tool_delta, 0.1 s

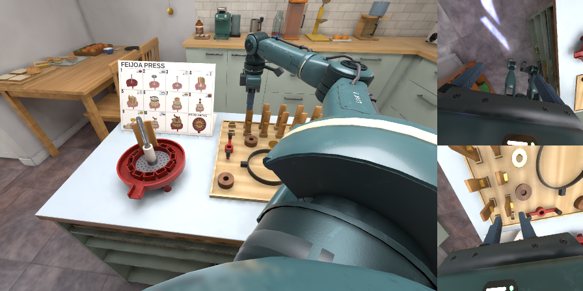R 120 350 646, 0 100 -1, -10 -1 -100, 36. L -438 170 -9, 0 100 0, 65 0 76, 110. Base. Head -50 41. Camera 511, 0 66 75, 100 0 0

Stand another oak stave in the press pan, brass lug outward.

R505496528500500501500 L500500500 B500500500 E501500
